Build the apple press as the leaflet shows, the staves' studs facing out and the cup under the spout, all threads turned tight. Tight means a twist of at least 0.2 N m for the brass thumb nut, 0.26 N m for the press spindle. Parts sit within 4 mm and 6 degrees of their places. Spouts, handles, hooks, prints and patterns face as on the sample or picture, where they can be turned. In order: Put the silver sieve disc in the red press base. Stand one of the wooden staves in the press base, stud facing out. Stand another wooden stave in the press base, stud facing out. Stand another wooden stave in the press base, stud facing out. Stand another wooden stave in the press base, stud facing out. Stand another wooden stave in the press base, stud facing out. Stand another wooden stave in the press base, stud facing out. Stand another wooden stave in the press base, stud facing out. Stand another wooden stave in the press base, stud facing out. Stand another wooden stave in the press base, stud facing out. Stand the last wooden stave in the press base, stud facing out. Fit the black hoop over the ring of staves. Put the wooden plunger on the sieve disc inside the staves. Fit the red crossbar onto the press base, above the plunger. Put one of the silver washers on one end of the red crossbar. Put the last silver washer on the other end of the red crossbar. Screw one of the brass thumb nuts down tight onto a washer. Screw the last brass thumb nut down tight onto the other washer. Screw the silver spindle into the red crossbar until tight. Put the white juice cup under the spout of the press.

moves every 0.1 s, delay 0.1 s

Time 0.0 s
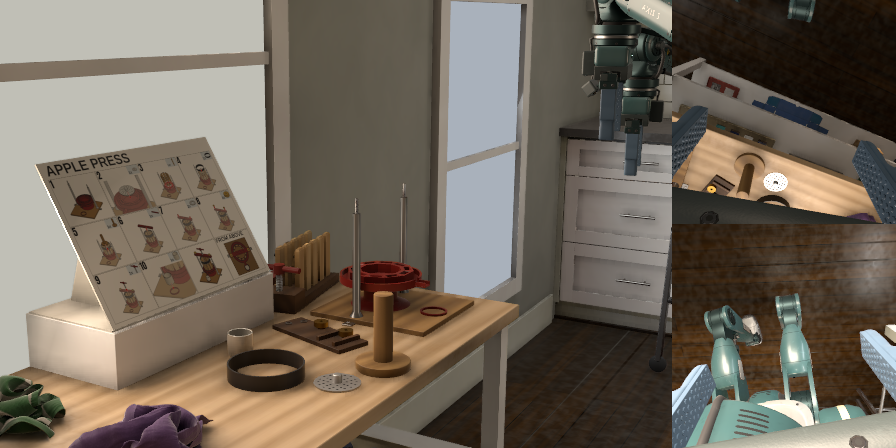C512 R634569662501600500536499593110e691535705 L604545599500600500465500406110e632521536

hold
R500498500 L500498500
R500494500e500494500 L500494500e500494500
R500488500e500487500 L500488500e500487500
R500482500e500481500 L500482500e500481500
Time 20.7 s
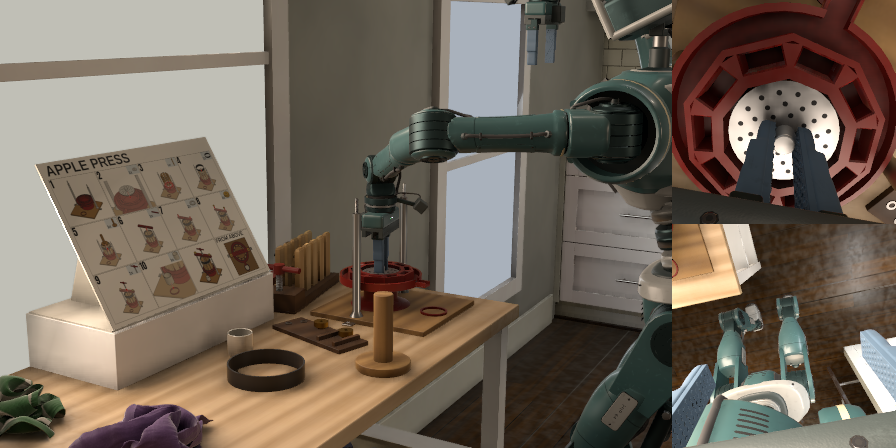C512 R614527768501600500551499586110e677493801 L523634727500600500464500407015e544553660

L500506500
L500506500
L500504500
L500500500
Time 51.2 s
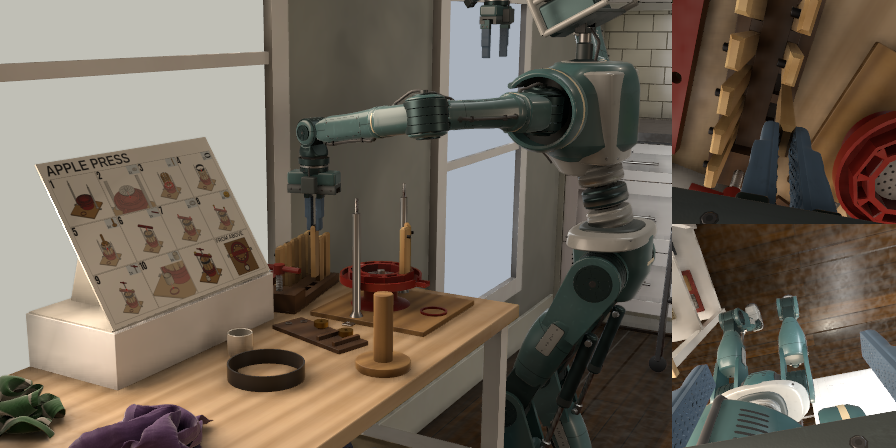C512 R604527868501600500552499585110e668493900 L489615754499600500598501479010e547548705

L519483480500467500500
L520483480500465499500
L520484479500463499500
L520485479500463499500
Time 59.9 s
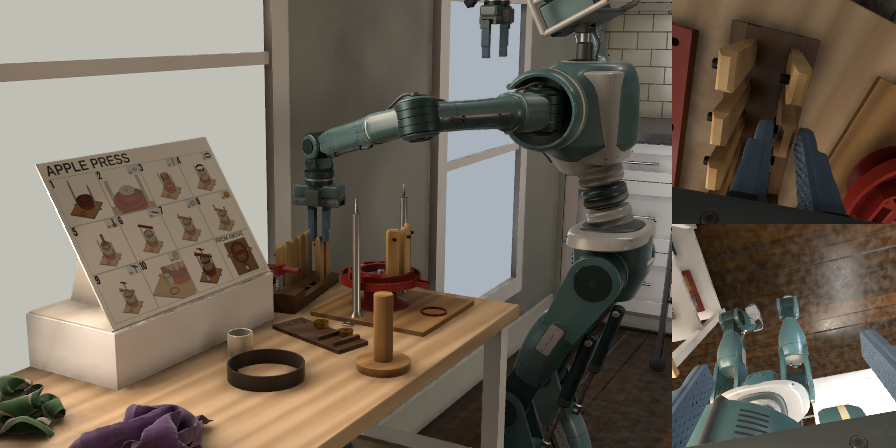C512 R604527868501600500552499585110e668493900 L490625765498600500594502465011e542551714

hold
hold
L500500500500500500497
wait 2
L500488500
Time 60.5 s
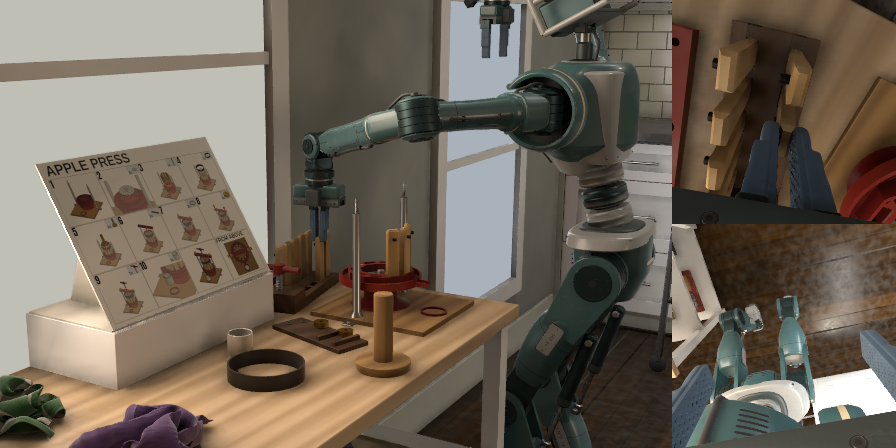C512 R604527868501600500552499585110e668493900 L490625765499600500594501465010e542551714

L501476498500499500500
L504472493500494500500
L508477486500487500500
L512481479500478500500
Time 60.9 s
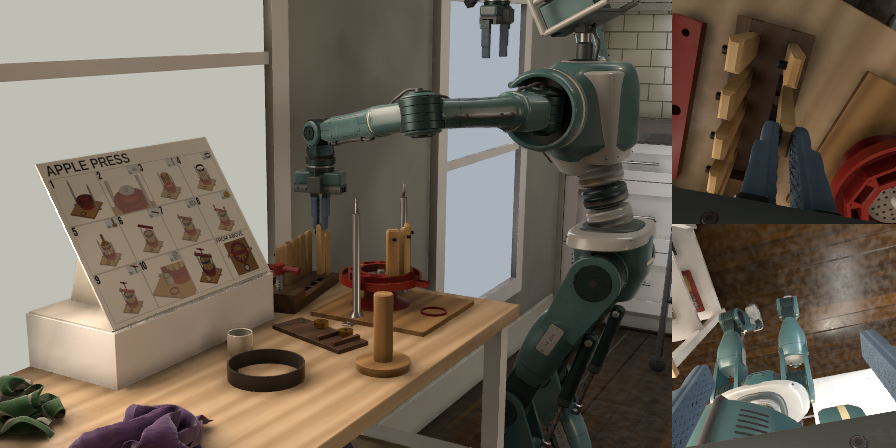C512 R604527868501600500552499585110e668493900 L492616762499600500596501474010e544548710

L515483472500472500500
L517483468500469500500
L519482466500467499500
L519482465500465499500
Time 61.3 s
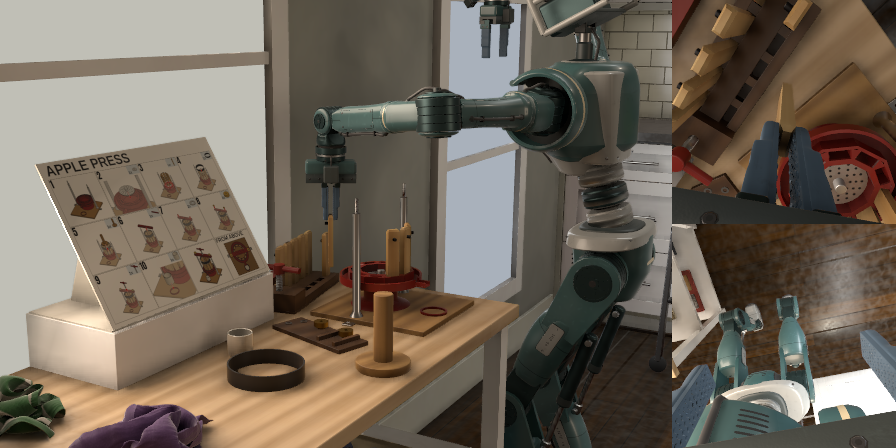C512 R604527868501600500552499585110e668493900 L499608750499600500599501516010e553548698

L519482464500465500500
L520486464500466500500
L521491463500466500500
L521494462499465499500
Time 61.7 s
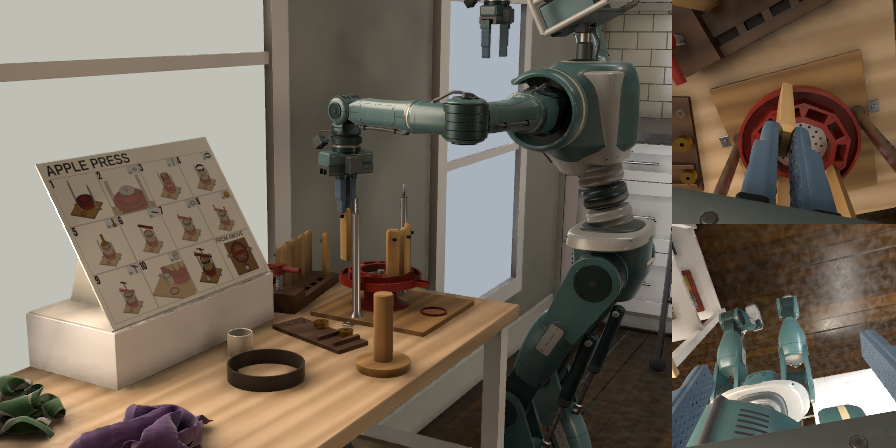C512 R604527868501600500552499585110e668493900 L506603737499600500582501557010e562549689

L520495462500466499500
L519496464500468500500e531511483
L518496468500471500500e529512486
L515497473499476500500e523511490
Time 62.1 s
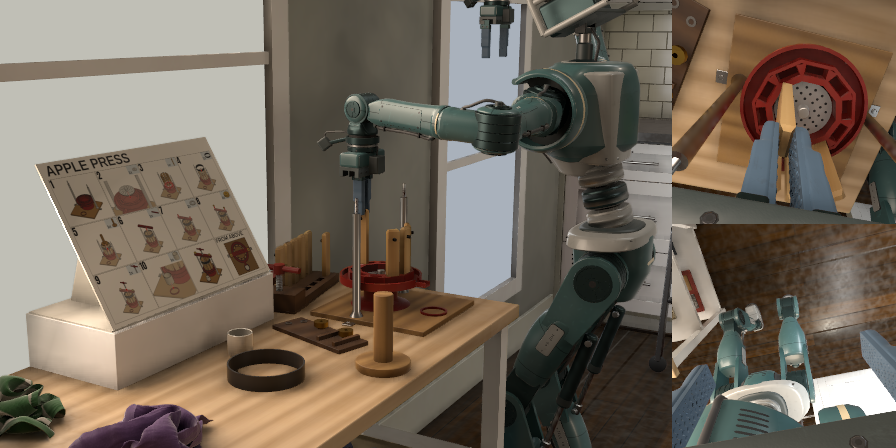C512 R604527868501600500552499585110e668493900 L516601720499600500542501591010e579554679

L512498479500481500500
L508504486500487500500
L504507492500493500500
L502507497499497499500
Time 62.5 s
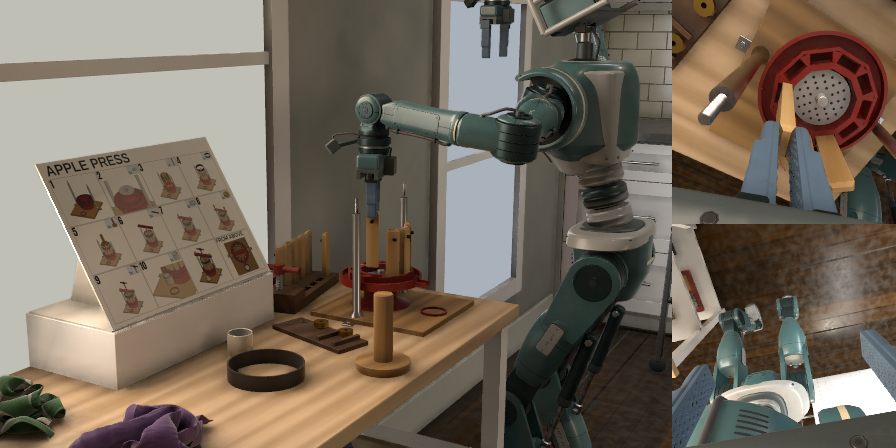C512 R604527868501600500552499586110e668492900 L519601714499600500524500597010e584556677

L501503499
hold
hold
L500501500
L501503500
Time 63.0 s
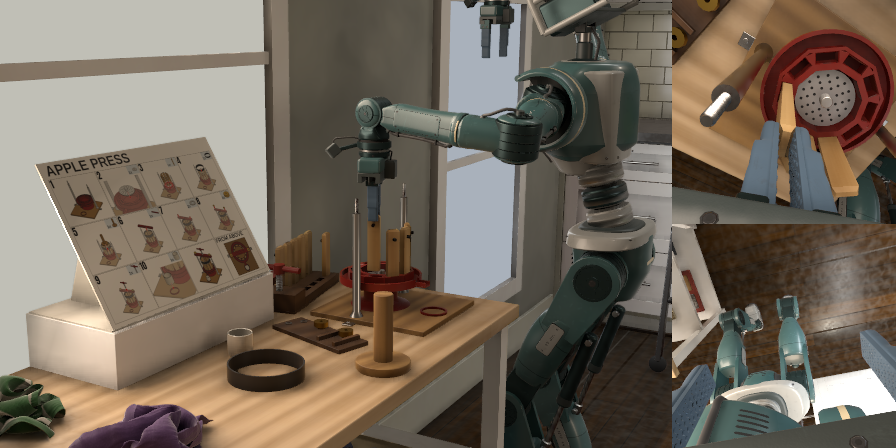C512 R604527868501600500552499585110e668492900 L520603713499600499522501597010e585556677

L502505500
L503505499
L503505499
L501506500
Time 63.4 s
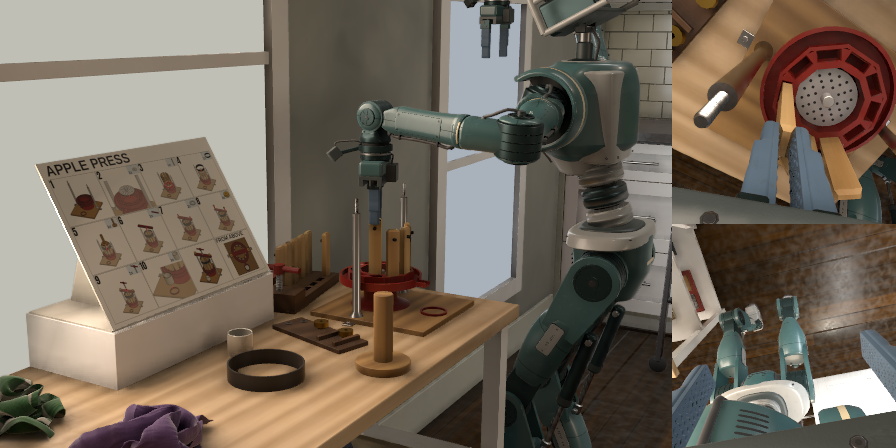C512 R604527868501600500552499585110e668492900 L521605713500600499522501597010e586556676

L500506500
L499506500
L500506500
L500506500
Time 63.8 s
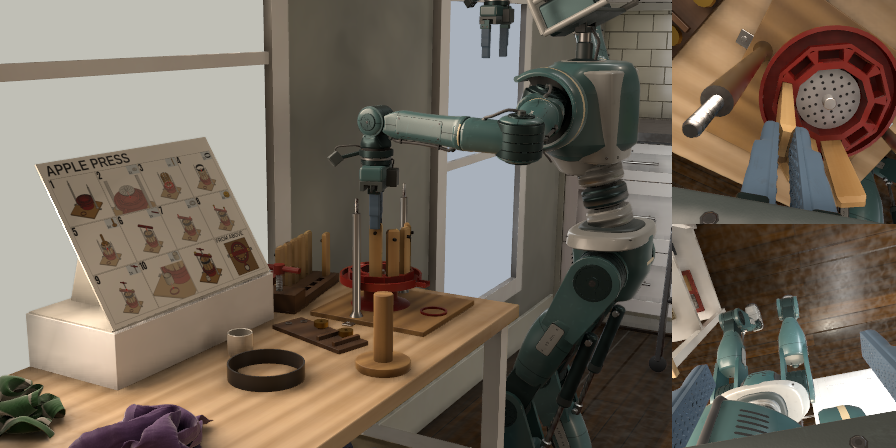C512 R604527868501600500552499585110e668492900 L521607713499600499522501597010e586556676

L500506500
L500506500
L500506500
L500505500
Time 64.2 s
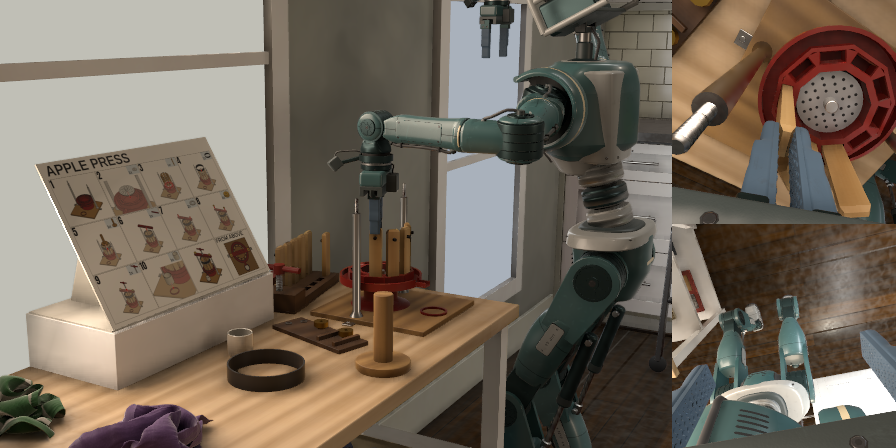C512 R604527868501600500552499586110e668492900 L521610713500600499523501597010e586556676

L500505500
L500505500
L500500500
hold
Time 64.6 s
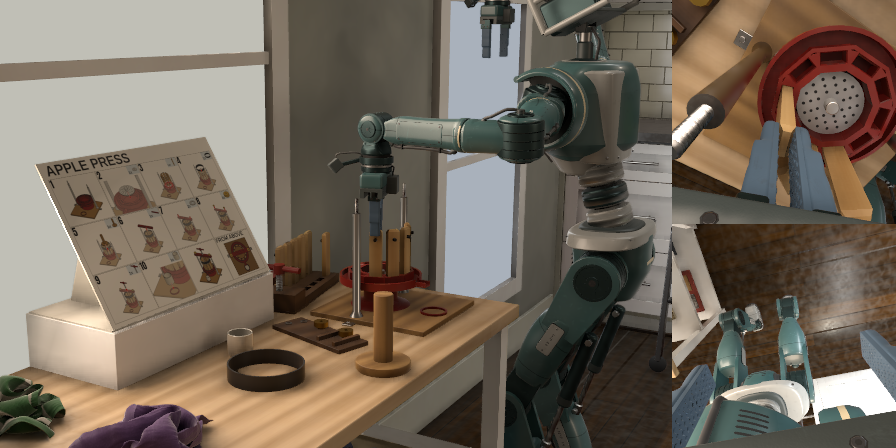C512 R605527868501600500552499585110e669492900 L521610713499600499523501597010e586556676

hold
hold
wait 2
L500500500500500500511
hold
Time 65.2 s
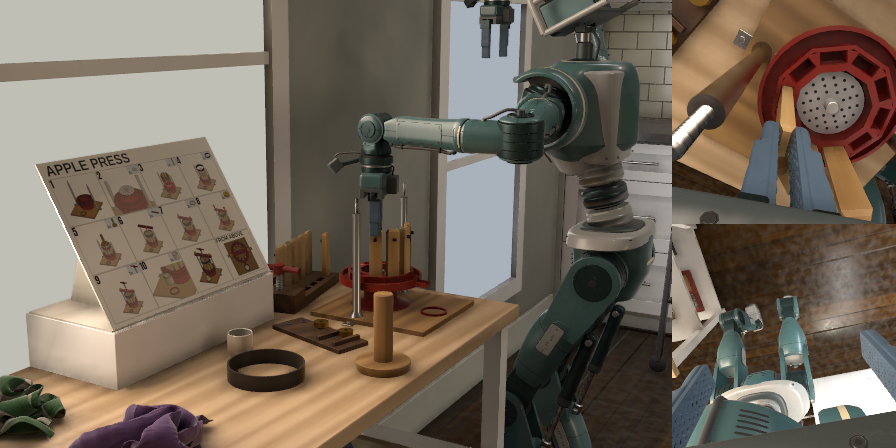C512 R604527868501600500552499585110e668492900 L521610713499600499523501597010e586556676

hold
hold
L500497500
L499486501
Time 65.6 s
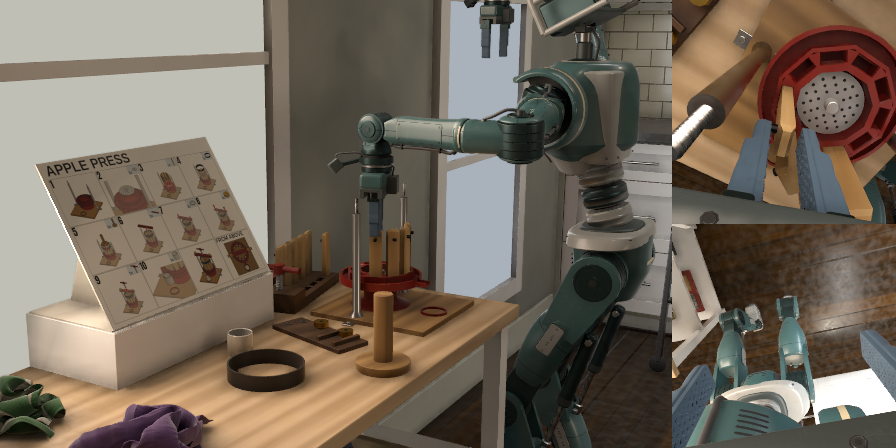C512 R604527868501600500552499585110e668492900 L521610713499600499522501597021e586556676

L497477502500498500500
L492475506500491500500
L485481511500482500500
L475493518500476499500
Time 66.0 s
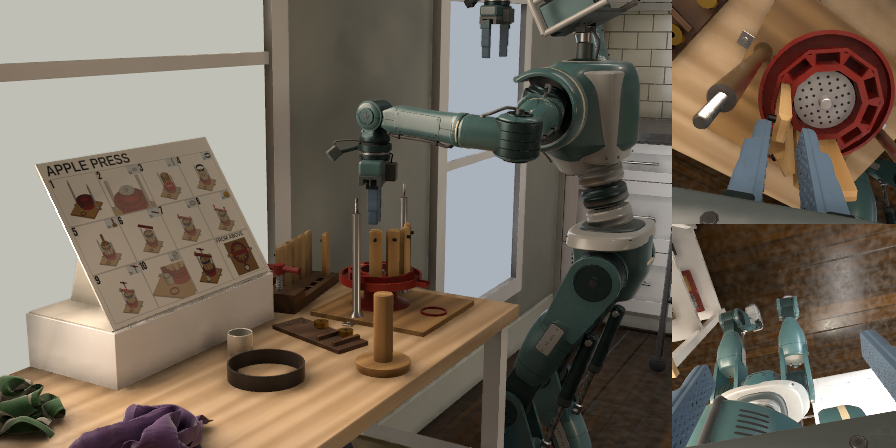C512 R604527868501600500552499586110e668492900 L519602715499600499514501599021e582554678

L467505523500472499503
L463512527500469500500
L461514528500467500500
L460515529500466500500
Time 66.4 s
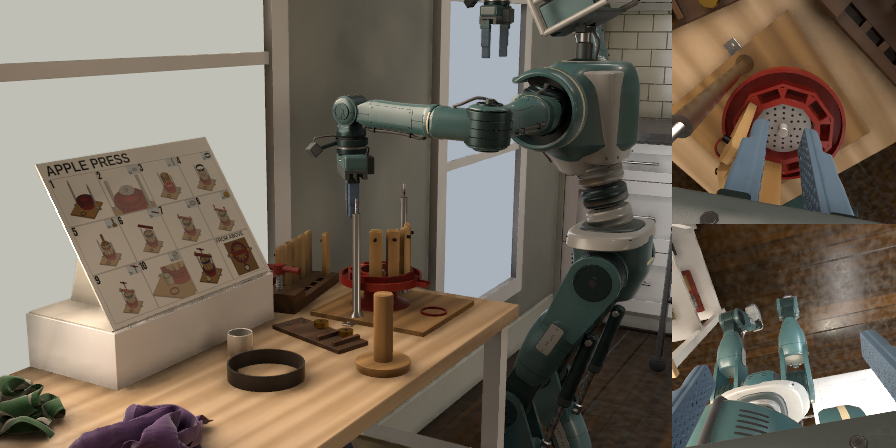C512 R604527868501600500552499586110e669492900 L505604724501600499473501596024e566550686

L459515530500466501500
L460515529500466501500e464491537
L461514528500467501500e465493539
L463512526500469501500
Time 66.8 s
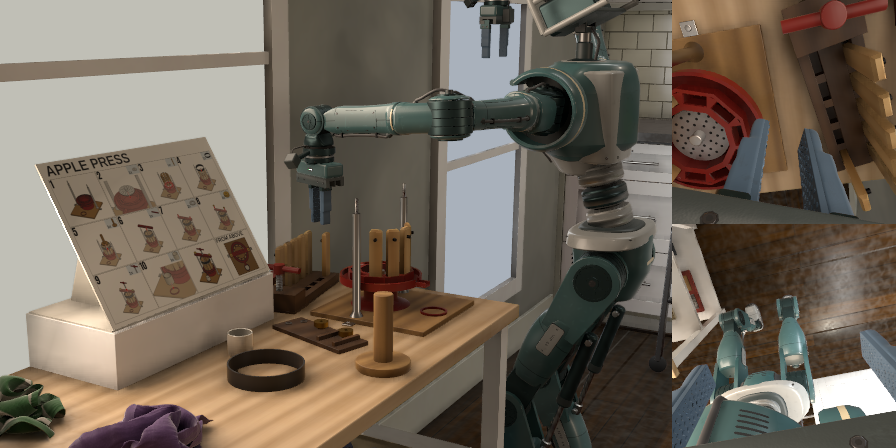C512 R604527868501600500552499586110e669492900 L488610736501600500431501572024e550546701

L468513524500473500500
L472511520500477500500
L478509516500482501500
L486508510500488501500
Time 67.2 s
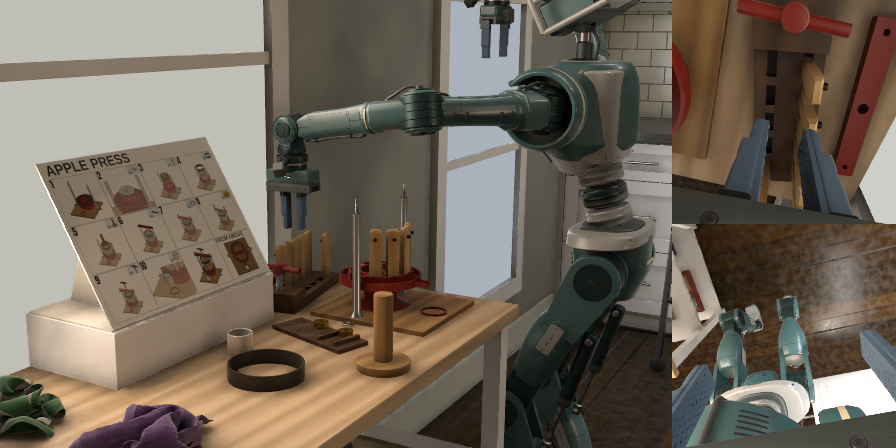C512 R604527868501600500552499586110e669492900 L475614745501600500409501542024e541548716

L492508506500493501500
hold
hold
hold
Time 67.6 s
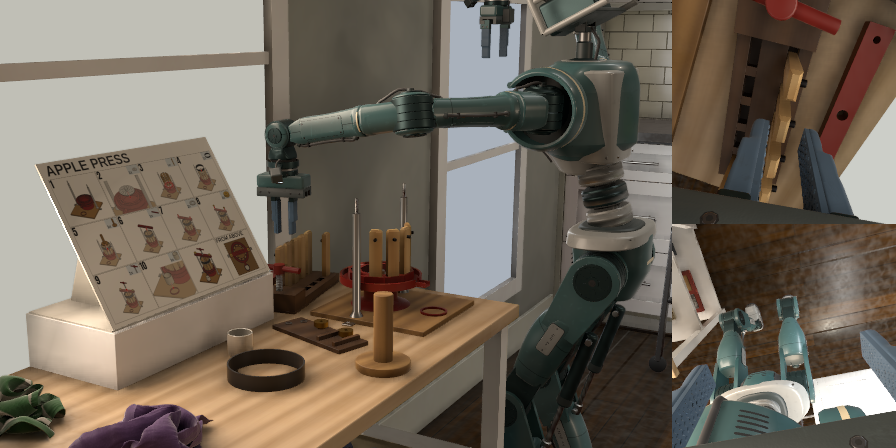C512 R604527868501600500552499585110e669492900 L472617748500600500406500534024e540549719

hold
L501509503
L502518506
L503523506
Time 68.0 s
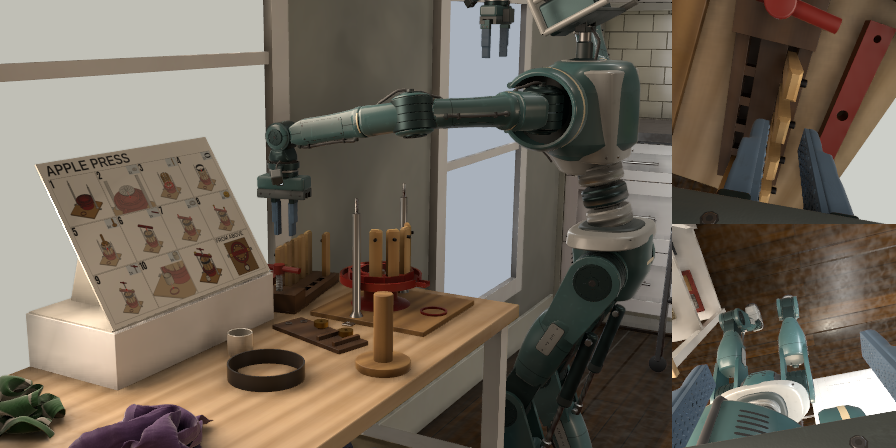C512 R604527868501600500552499585110e668492900 L472619748500600500406500534024e540549719

L501520503
L501512501
L500504500
hold
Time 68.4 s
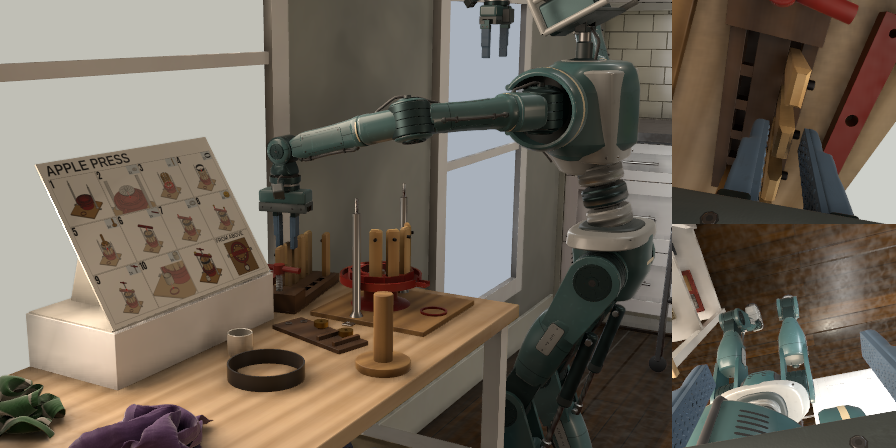C512 R604527868501600500552499586110e668492900 L472626750500600500406500534024e539552720

L500500499500500500485
hold
hold
hold
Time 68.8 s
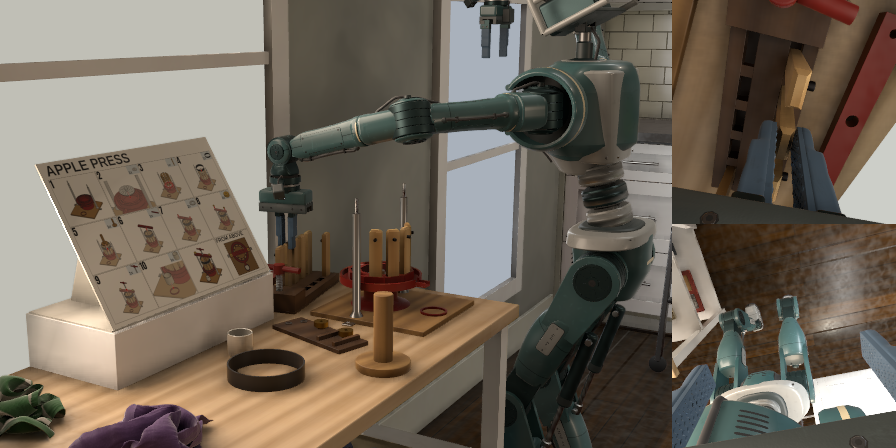C512 R604527868501600500552499586110e669492900 L472626750500600500406500534011e539552720

hold
hold
L500487500500500501497
L500473500
L500458500500500500500
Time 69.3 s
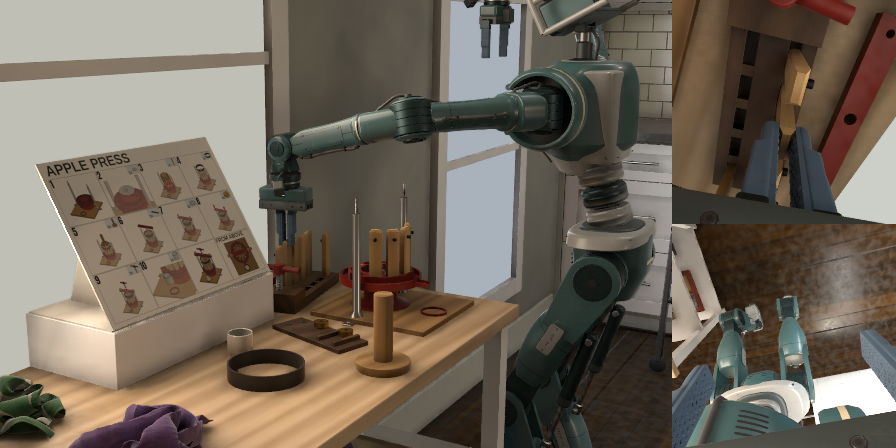C512 R604527868501600500552499586110e668492900 L472621749499600500406499534010e540550718

L500450501
L499445501
L501447500500501500500
L508462498500507500500e505484492
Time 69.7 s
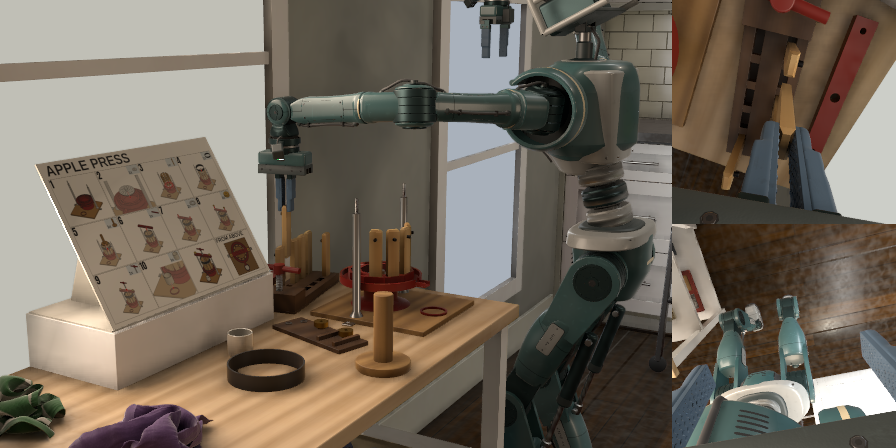C512 R604527868501600500552499585110e668492900 L472599750499600500406499535010e541543717

L516480496500515500500
L524494494500524500500
L530501493500530499500
L534504493500533499500
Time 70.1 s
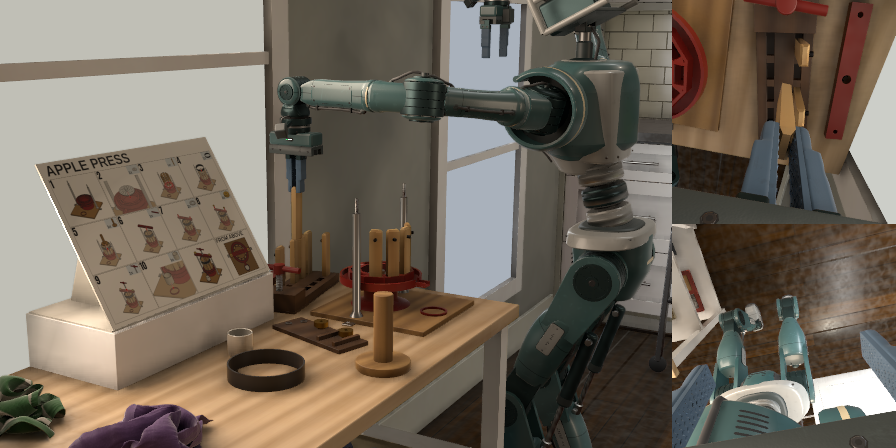C512 R604527868501600500552499586110e668492900 L482594748500600500421499561010e546541708

L536504493500535500500
L537504492500536500500
L538504492500537499500
L537504492500536499500
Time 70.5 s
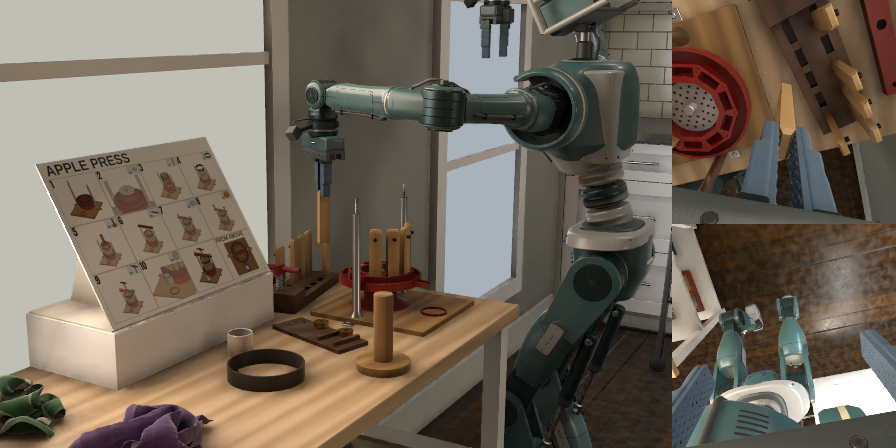C512 R604527868501600500552499586110e668492900 L497596745500600500462500593010e554545696

L536504493500535499500
L536505492500535500500
L537505492500536500500
L537504492500536499500
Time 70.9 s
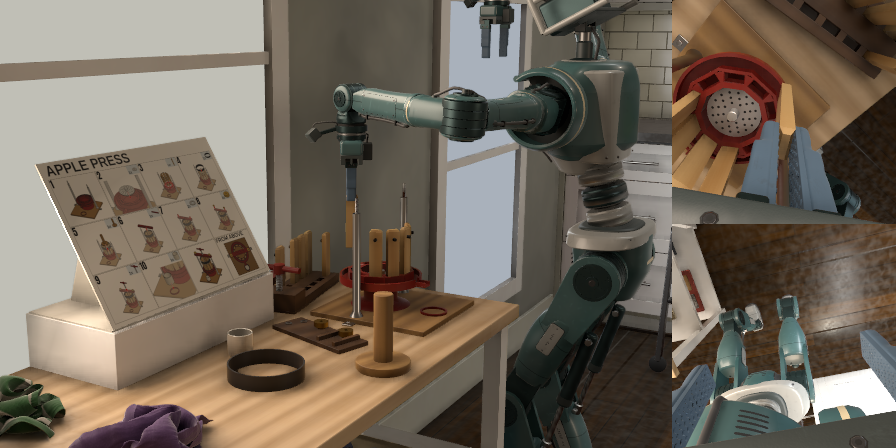C512 R604527868501600500552499585110e668492900 L512598742499600500512500599010e564548688

L536503492500536499500
L534504493500534499500
L532504493500531500500e523512488
L526503494500526500500e519511491
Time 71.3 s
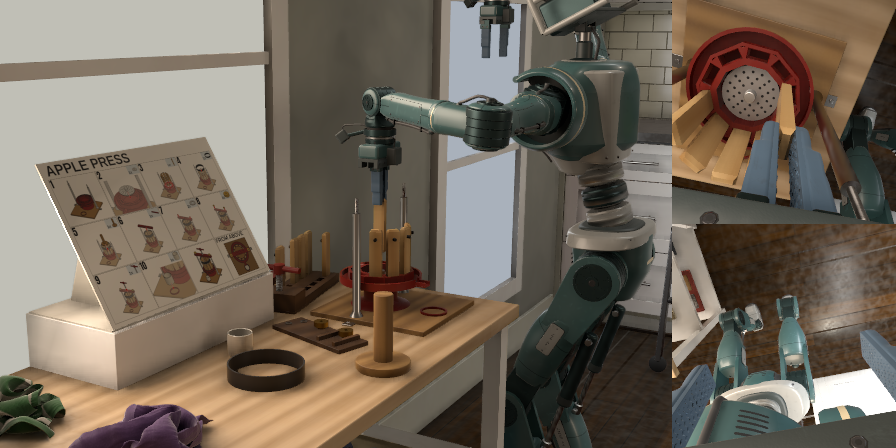C512 R604527868501600500552499585110e668493900 L527600739499600500558501582010e574552681

L521503495500521499500e515509493
L514506497500514499500
L509510499500508499500
L504508500500504500500
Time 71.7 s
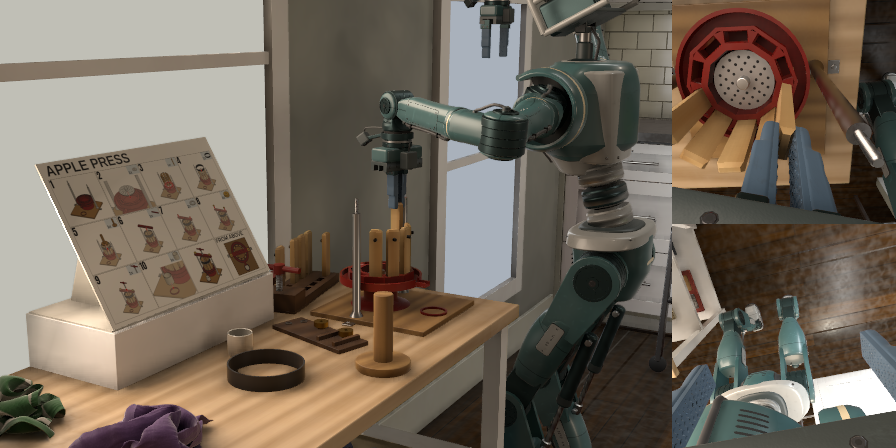C512 R604527868501600500552499586110e669492900 L533602738500600500574500567010e579555679

L501503500
hold
hold
L501504498
L503508496
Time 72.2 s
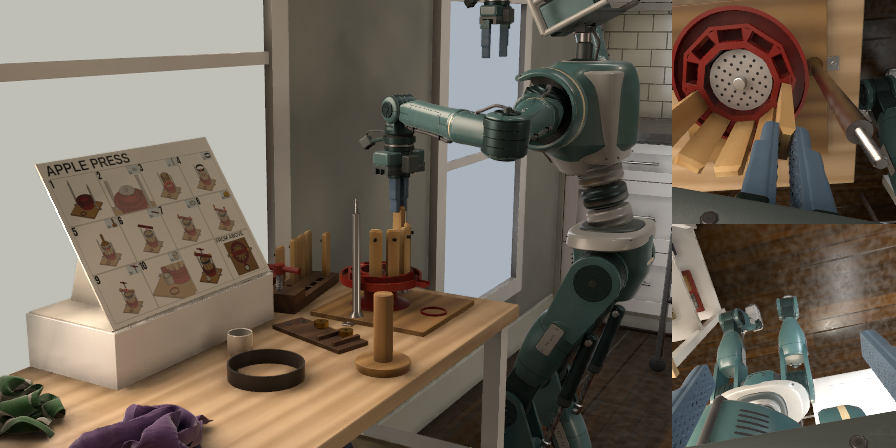C512 R604527868501600500552499585110e668492900 L534603738499600500575501566010e580555679

L503511496
L501510499
L500510500
L500511500
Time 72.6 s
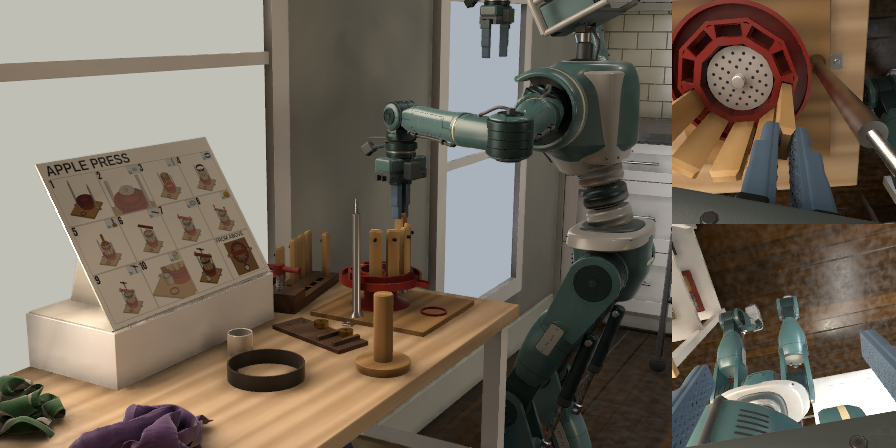C512 R604527868501600500552499585110e669492900 L534607737499600500575501566010e581555678

L500509500
L500506500
L500503500
hold
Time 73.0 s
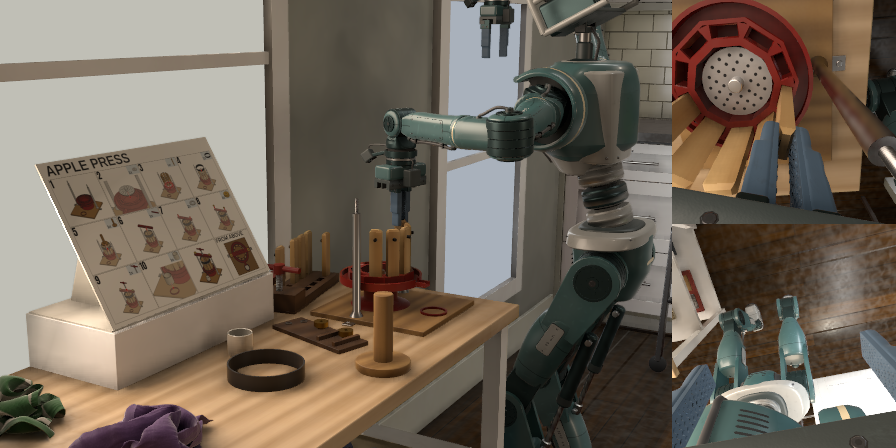C512 R604527868501600500552499585110e668492900 L534611737499600500575501566010e581555678

hold
L500500500500500500511
hold
hold
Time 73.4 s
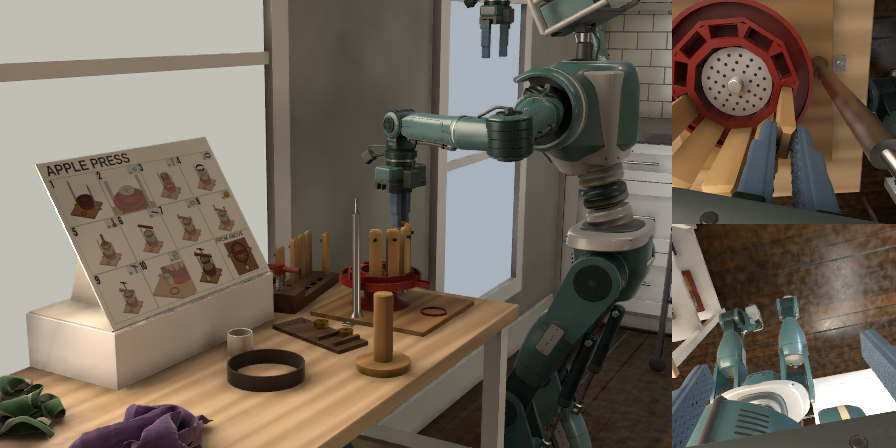C512 R604527868501600500552499585110e668492900 L534611737499600500575501566021e581555678

hold
L500498500
L499487501500501500500
L498474502500503500500
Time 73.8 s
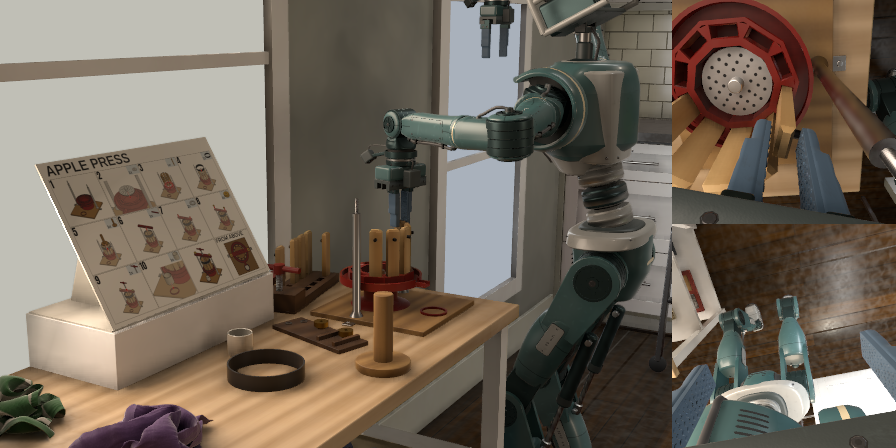C512 R604527868501600500552499586110e668492900 L534609737500600500576501566021e581555678

L495462505500510500500
L490458509499517500500
L480470520500522500500
L471488531500524499503
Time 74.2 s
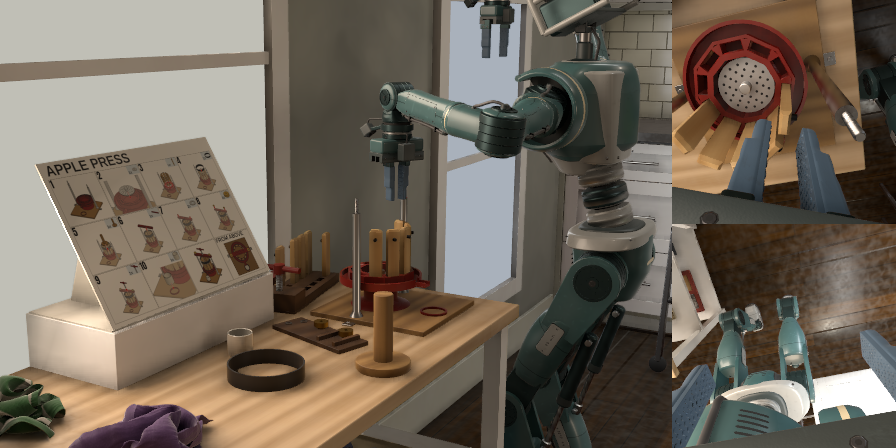C512 R605527868501600500552499585110e668492900 L530594741499600500588501548021e574552681

L466507536500525499500
L465520537500524500500
L465526536500524500500e465488532
L465528536500524500500e465489536
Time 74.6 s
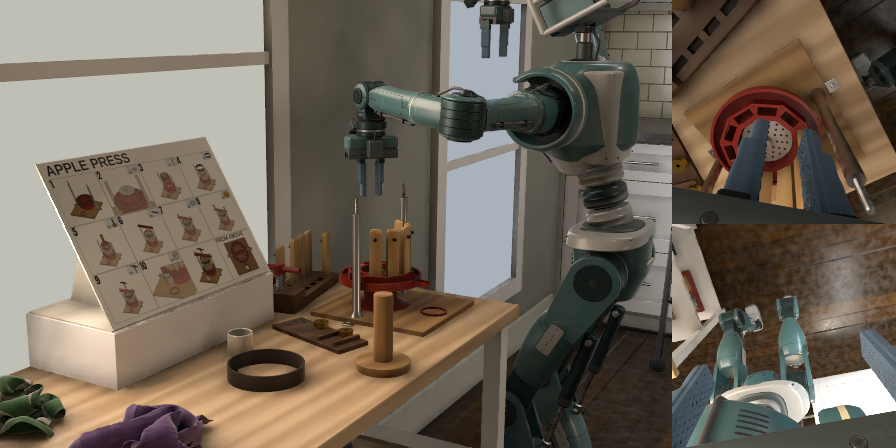C512 R604527868501600500552499586110e669492900 L516600756500600499599500515024e557546694

L465527536501524501500e468492538
L466527536501524500500
L467525534501522500500
L470524530500520501500
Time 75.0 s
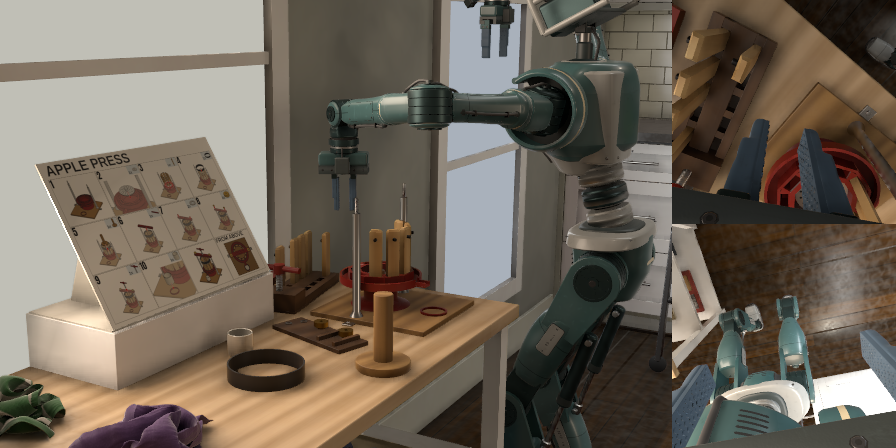C512 R604527868501600500552499585110e669493900 L501610771501600500598499481024e544544710

L478521522500515501500
L486516513500509501500
L493509505501504501500
L498504501
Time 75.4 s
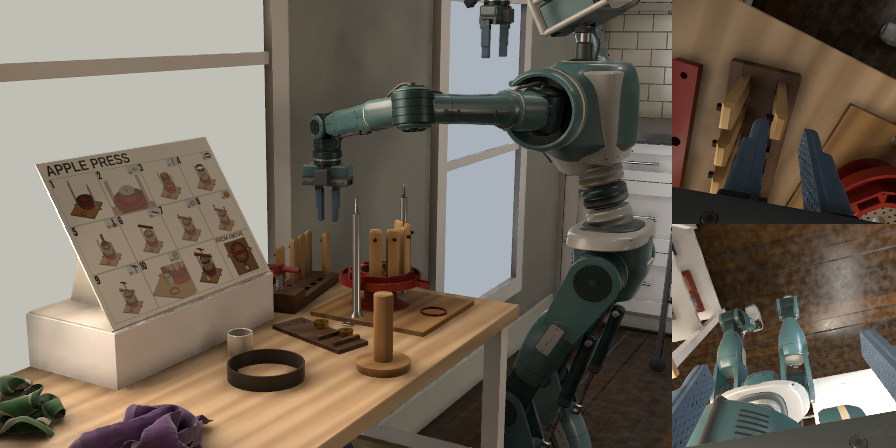C512 R604527868501600500552499585110e669493900 L495616777500600499594500466024e540546719

hold
L500500500500500500500
hold
L500502499
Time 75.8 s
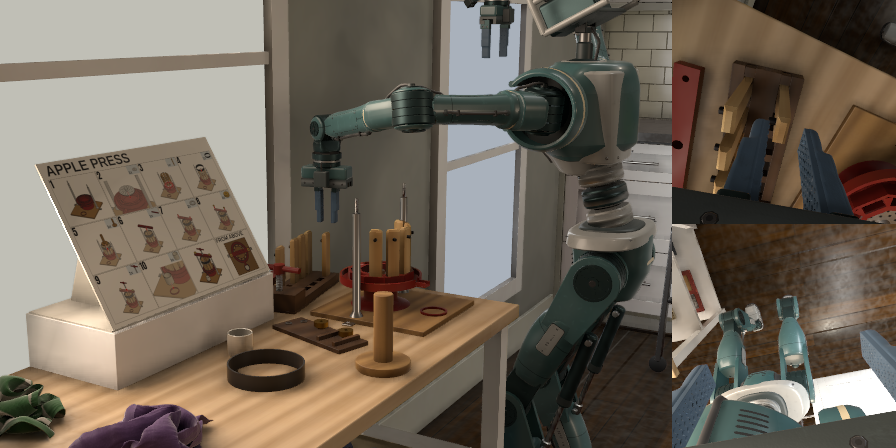C512 R604527868501600500552499585110e669493900 L494617777500600500594500466024e539547719

L498509496
L497517492
L498521493
L499520497
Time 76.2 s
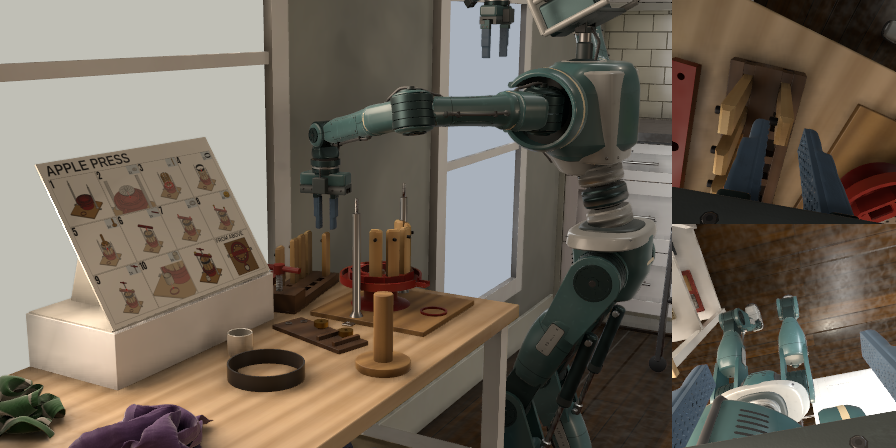C512 R604527868501600500552499586110e668493900 L494623775500600500594500466024e540549719

L500512500
L500504500
L500500500
L500500500500500500485
hold
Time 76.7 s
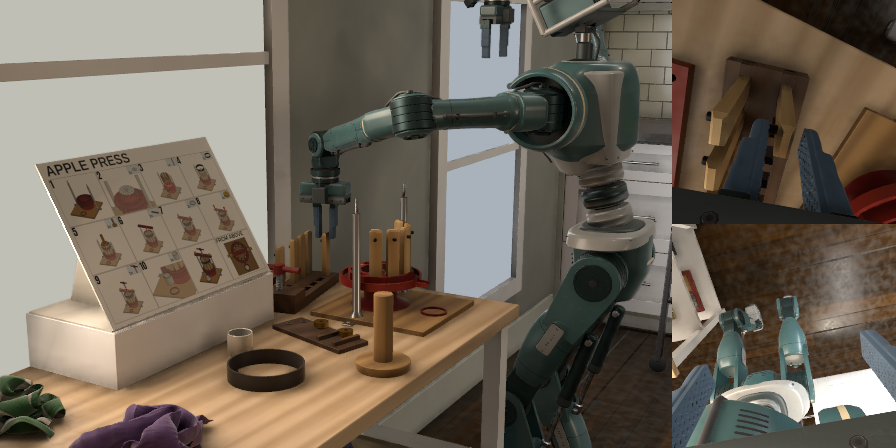C512 R604527868501600500552499585110e669493900 L494626775500600500594500466023e539550719

hold
hold
hold
hold
L500488500500500500497
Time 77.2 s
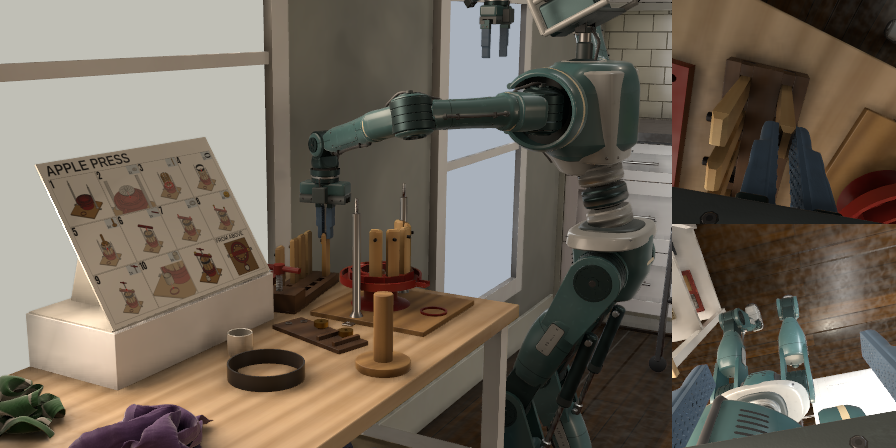C512 R604527868501600500552499585110e669493900 L493626775500600500594500466010e539550719

L501476497500499500500
L504471487500493500500
L508474475500486500500
L511477463500480500500
